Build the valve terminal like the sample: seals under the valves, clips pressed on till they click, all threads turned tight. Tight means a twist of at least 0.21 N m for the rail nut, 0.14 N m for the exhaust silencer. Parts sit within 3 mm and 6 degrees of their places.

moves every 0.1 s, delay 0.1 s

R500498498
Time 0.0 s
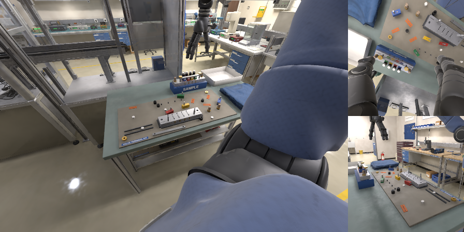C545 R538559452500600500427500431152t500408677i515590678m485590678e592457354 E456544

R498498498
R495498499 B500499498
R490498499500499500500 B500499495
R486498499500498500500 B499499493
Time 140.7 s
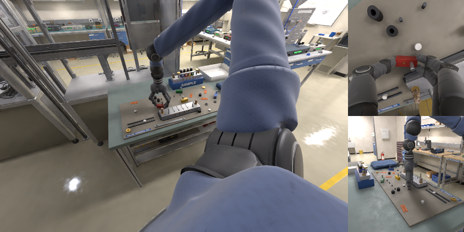C545 R474635416500600499599500485050t500464676i515536678m485536678e560486391 E452544

Rt500498500i500503500m500503500
Rt500497500i500504500m500504500
Rt500495500i500506500m500505500
Rt500495500i500504500
Rm500502500
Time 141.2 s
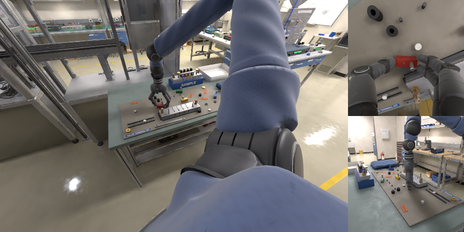C545 R474635416500600500599500485058t500460676i515540678m485540678e560486391 E452544

hold
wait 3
R500493498
R500486498
R499477499
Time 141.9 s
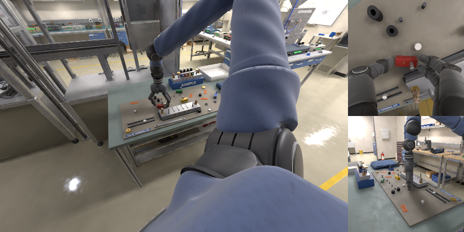C545 R474635416500600499599500485063t500456676i515542678m485542678e561485390 E452544

R499472499
R499475499
R500482499
R500491499
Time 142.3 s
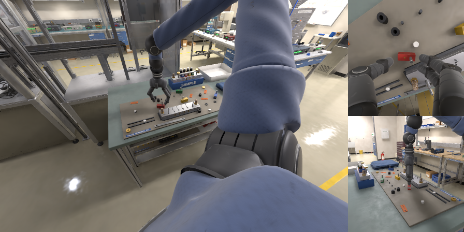C545 R474625416499600500599501485063t500456676i515542678m485542678e563481387 E452544

hold
hold
R500498499
Rm500501500
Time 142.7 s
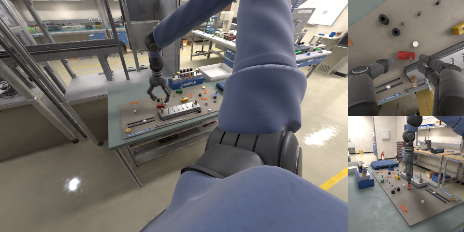C545 R474623416500600499599500485063t500456676i515542678m485542678e563480386 E452544

Rt500493502i500507502m500507502
Rt500480505i500523504m500523504
Rt500462502i500533502m500532502
Rt500460498i500539498m500539498
Rt500473496
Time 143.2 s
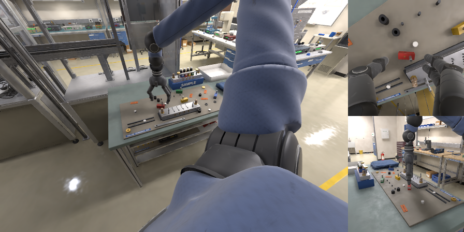C545 R474623416500600500599500485104t500436681i515563682m485563682e563480386 E452544

Rt500487497i500516497m500516497
Rt500495498
Rt500498499
R500498498t500504500i500496500m500496500
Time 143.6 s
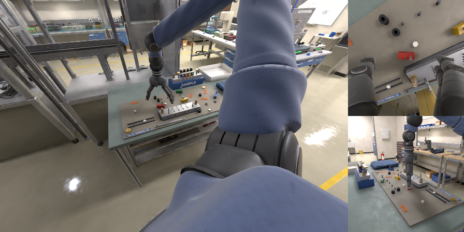C545 R474623416500600500599500485152t500409677i515590678m485590679e563480386 E452544

R500495498t500512500i500488500m500488500
R500490499t500512500i500489500
R498482500t500510499i500490499m500490499
R494477500500499500500t500507499i500489499m500490499
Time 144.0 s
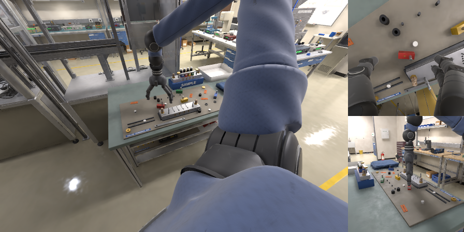C545 R474622416500600500599500485139t500419677i515580679m485580679e564479385 E452544

R485479502500496500500t500506500i500489500m500490500
R477486505500494499500t500506500i500488500m500489500
R472497506500494499500t500507500i500487500m500488500
R471505506500493500500t500507500i500488500m500489500
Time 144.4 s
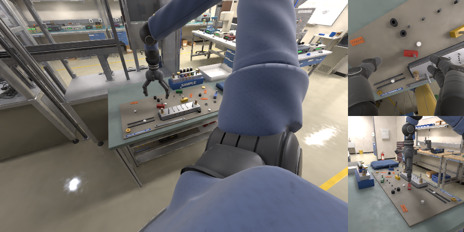C545 R468614418500600500599500490118t500427677i515567678m485568678e558474384 E452544

R472509506500493501500t500508500i500488500m500488500e474512512
R472510506501493501500t500508500i500488500m500488500e480522517
R472510506501493501500t500509500i500488496m500488498e477520515
R471510507500493501500t500509500i500488491m500488493e473515511
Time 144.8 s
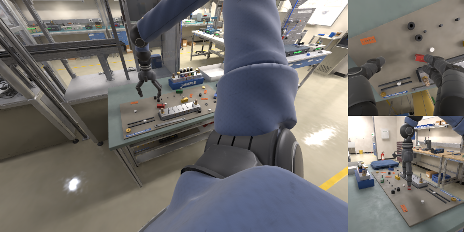C545 R456618421500600500600500500094t500436677i515552678m485553678e547477388 E452544

R471509506500493500500t500509500i500493493m500488487e475519513
R471510505501493500500t500509500i500495493m500495493e477522514
R472510506501493501500t500511494i500497494m500497493
R472509507500493501500t500512489
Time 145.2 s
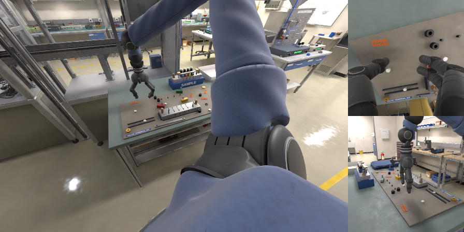C545 R444623424501600499599499511069t500447677i515540670m485538668e536484392 E452544

R471509506500494501500t500510491i500499498m500499498
R471510506501494501500t500506502i500496498m500496498
R473509506501493501500t500497503i500500499m500501500e475517507
R477507505501494500500t500501495i500501500m500501500e482523510
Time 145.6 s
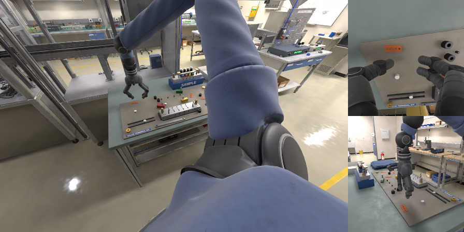C545 R432627427500600499598500520054t500460668i515537665m485537665e522487393 E452544

R484506503500496500500t500503496i500499500m500498500
R490503501500498501500t500501496i500501500m500501500
R495499500501499501500t500500497i500501500
hold
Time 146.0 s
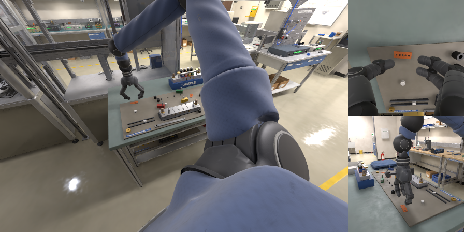C545 R424630429500600499596500527052t500462666i515536664m485536664e516492395 E452544

hold
hold
hold
hold
hold
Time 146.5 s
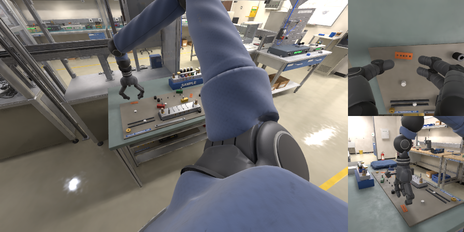C545 R424630429500600500596500527054t500461663i515537664m485538664e516492395 E452544

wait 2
R499503499
R498508499
R496516499500501500500
R494520499
R494517499500501500500
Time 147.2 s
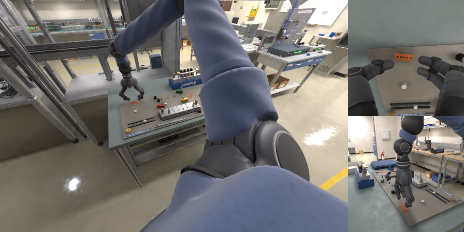C545 R423634429500600500596500526054t500461663i515537664m485538664e514494396 E452544

R496511499
R499507499
R500506498
hold
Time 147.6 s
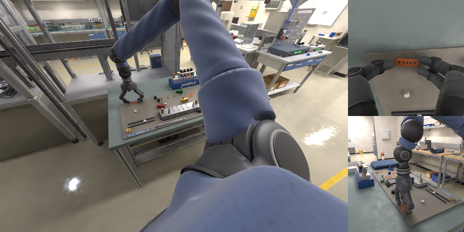C545 R421641429500600500597500526054t500461663i515537664m485538664e511498397 E452544

R501502499500501500500
hold
Rt500499501
Rt500502498i500496496m500495496
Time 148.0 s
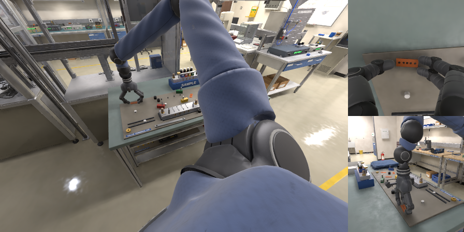C545 R421641430500600500597500525054t500462662i515537664m485538664e511498397 E452544

Rt500504496i500495496m500494496
R501502499i500495497
Rt500504498
hold
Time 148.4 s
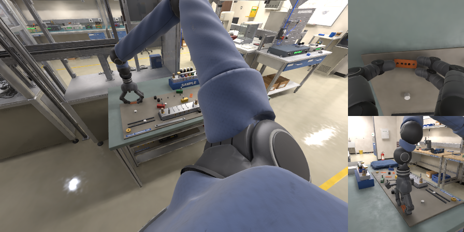C545 R421642430500600499597500525046t500464659i515533660m485533660e511499397 E452544

Rt500499503m500498499
Rt500501502i500497499m500497499
Rt500502502
Rt500503499i500496499m500496499
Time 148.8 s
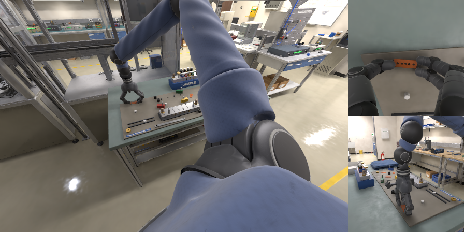C545 R421642430500600500597500525047t500464661i515533660m485533660e511498397 E452544

hold
hold
R500500498
hold
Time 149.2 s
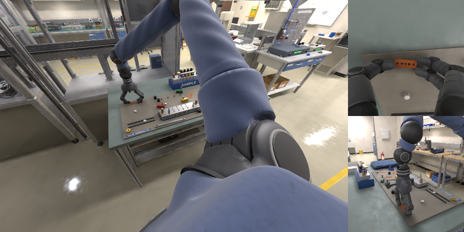C545 R421642430500600500597500525047t500463660i515533661m485532660e511499397 E452544

hold
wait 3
R500496498e499505502
R501492498
R505486497500502500500
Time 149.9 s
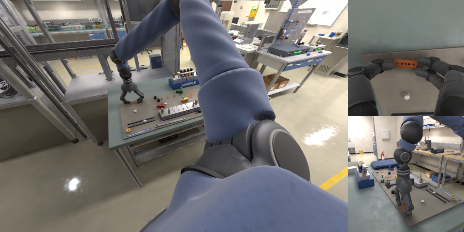C545 R421642429500600500597500525046t500463660i515532661m485532660e511499398 E452544

R511481494500506500500
R525480489500514500500
R538482484500521500500
R547484482500524500500e552501504
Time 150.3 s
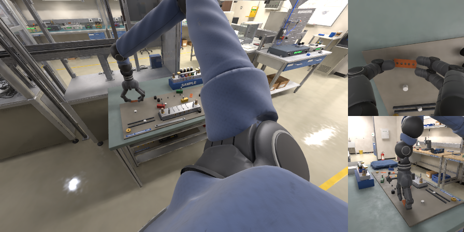C545 R425637428500600500598500518046t500463661i515532661m485532660e519495397 E452544

R548483481500525499500e553502502
R548483480500526499500e553504500
R548483480499526499500
R549483480499526499500
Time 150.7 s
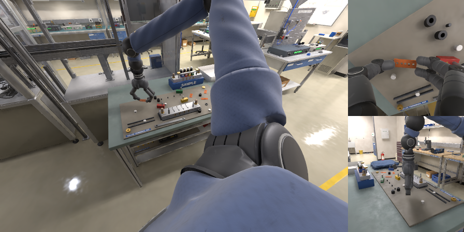C545 R446629420499600501598501478046t500463661i515532661m485532660e543495398 E452544

R548483480499526499500
R548483480499526499500i500498499m500498499e553511493
R549483481499526498500e554517493
R549484481499526498500e553519491
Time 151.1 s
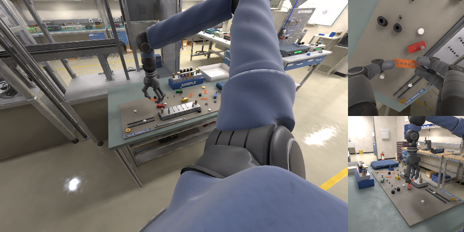C545 R466622412498600500582502443046t500463661i515532661m485532660e568498395 E452544

R548485480499526499500e554521488
R548492480500526499500e552528488
R546503481500525498500
R535519485499519498500e530524493
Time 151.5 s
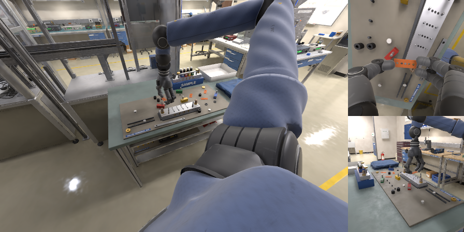C545 R487617405498600501555502417046t500463661i515532660m485532660e592508390 E452544

R522530490499512498500e513508496
R510528495e499491498
R504518497500502499500e494487498
R501507498e496493499
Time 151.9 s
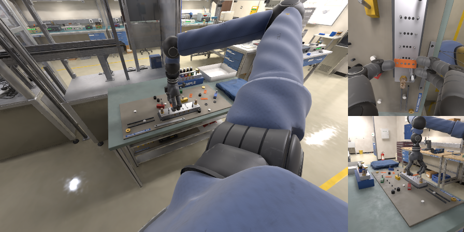C545 R497628400500600500538500408046t500463661i515532660m485532660e599512387 E452544

Re502500499
hold
hold
hold
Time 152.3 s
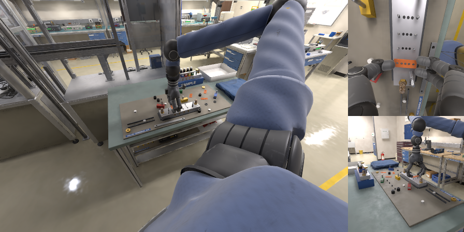C545 R497630400500600500537500407046t500463661i515532660m485532660e598509387 E452544

hold
hold
hold
R500501499500499500500e500499500
R500504499e497495500
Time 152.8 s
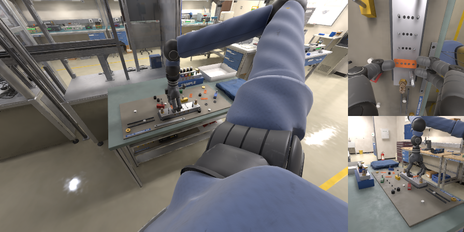C545 R497630400500600500537500407046t500463661i515532660m485532660e598509387 E452544

R500506498e496494500
R500505498e496495500
Re499497499
R500499499t500504498i500497499m500497500
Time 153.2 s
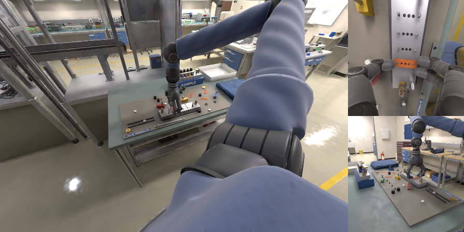C545 R497633400500600500538500408046t500463660i515532660m485532660e596506387 E452544

hold
hold
R500500499
R500502499
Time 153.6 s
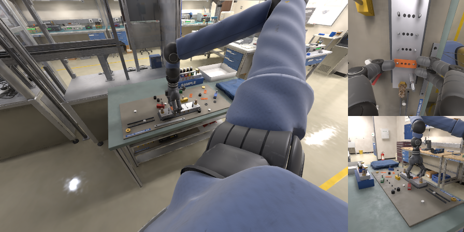C545 R497633400500600500538500408046t500464660i515532660m485533661e596505387 E452544

R500502498
R500501498
R500500499
hold
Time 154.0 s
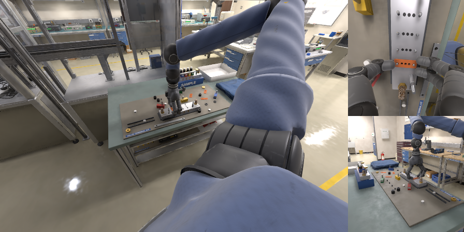C545 R497634400500600500538500408046t500464660i515532660m485532661e596505387 E452544

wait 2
Rt500502500i500499500m500498500
Rt500500501i500499500m500499500
Rt500498503i500502500m500502500
Rt500497504i500503501m500503500
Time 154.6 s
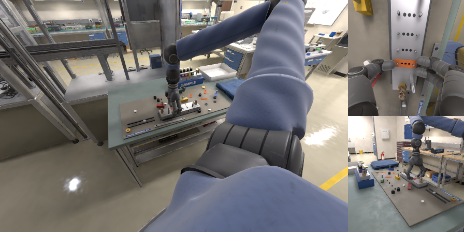C545 R497634400500600500538500408046t500463661i515532660m485532661e596505387 E452544

Rt500497505i500505503m500505502
Rt500496504
Rt500495504
Rt500493503
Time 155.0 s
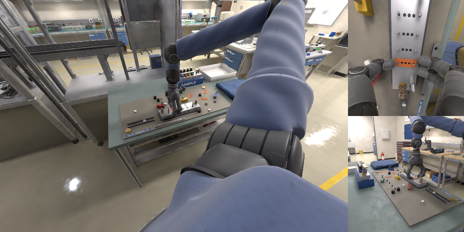C545 R497634401500600500538500408051t500463664i515537663m485537663e596505387 E452544

Rt500495501
Rt500494500
Rt500497498
hold
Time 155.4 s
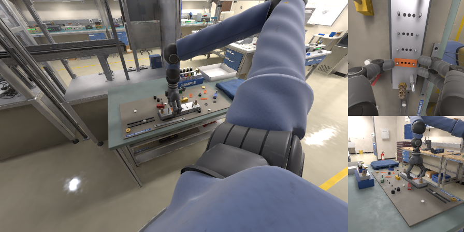C545 R497634401499600500538501408053t500462663i515537663m485537663e596505387 E452544

hold
hold
R500493498i500499499m500500499
R501485499
